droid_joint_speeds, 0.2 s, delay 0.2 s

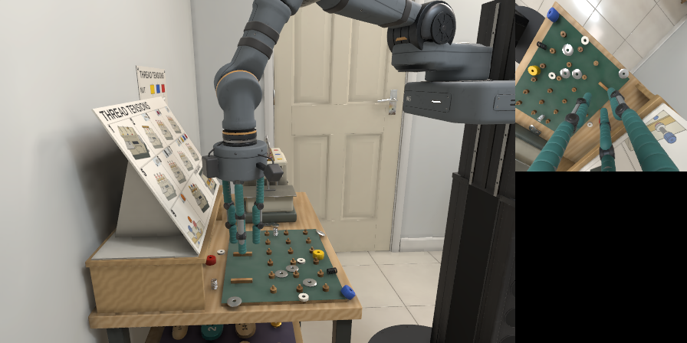R joints -30 10 66 87 -9 32 19, 582 219 102, -1 -1 -100, 11 99 -1, 38. Torso joints 866. Base. Camera 561 832 413, -2 -96 -26, -100 2 -2

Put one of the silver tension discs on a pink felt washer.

[-0.05, -0.11, 0.37, -0.62, -0.07, 0.28, 0.16, 0.70, 0.000, 0.000, 0.000, 0.00]
